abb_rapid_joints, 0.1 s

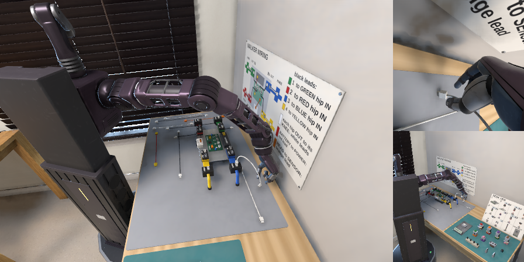R joints 29 102 -94 64 99 -48 70, 63 -692 49, -26 31 -91, -33 -92 -22, 11, tips 13 23 105, 13 56 105, 6 37 62, -8 34 56, -18 33 50. Torso joints 613. Base. Camera -435 -604 646, 76 26 -60, 27 -96 -8
MoveAbsJ [28.6,101.7,-93.6,64.3,99.0,-47.7,70.2], vmax, fine, tool0;
g_MoveTo 11.0;
Set_thumb [12.9,22.7,104.7];
Set_index [13.1,56.0,105.4];
Set_middle [5.7,36.6,62.0];
Set_ring [-8.1,34.1,55.8];
Set_little [-17.9,33.0,50.2];
Set_torso [613.3];
Set_base [0.0,0.0,0.0];

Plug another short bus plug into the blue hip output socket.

MoveAbsJ [31.8,99.8,-98.4,55.9,113.5,-48.6,57.9], vmax, fine, tool0;
g_MoveTo 10.4;
Set_thumb [12.8,22.6,104.7];
Set_index [13.0,55.8,105.4];
Set_middle [5.6,36.6,61.6];
Set_ring [-8.2,33.5,55.3];
Set_little [-17.4,32.9,49.7];
Set_base [-0.2,0.0,0.0];
